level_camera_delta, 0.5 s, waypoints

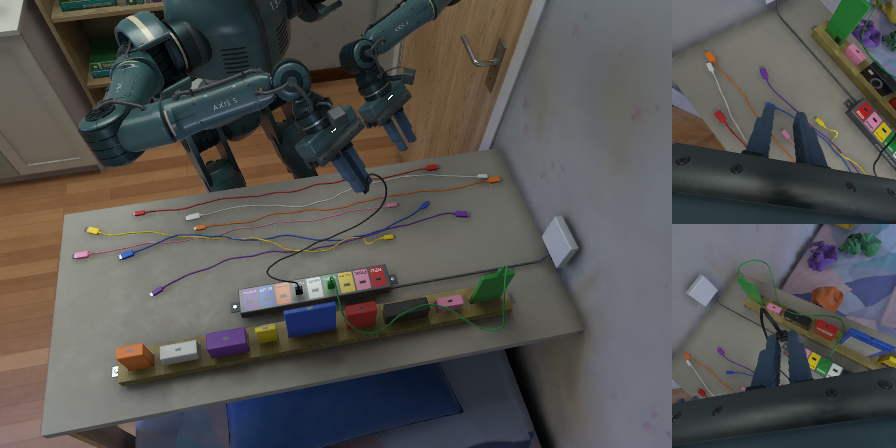R 43 714 536, 55 71 -44, -63 0 -78, 10. L 153 852 751, 52 74 -43, -63 -1 -78, 23. Base. Camera 1052, 0 85 53, 100 0 0

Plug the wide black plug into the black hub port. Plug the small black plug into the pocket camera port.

R500500500500500500490 L500500500500500500500 B500500499
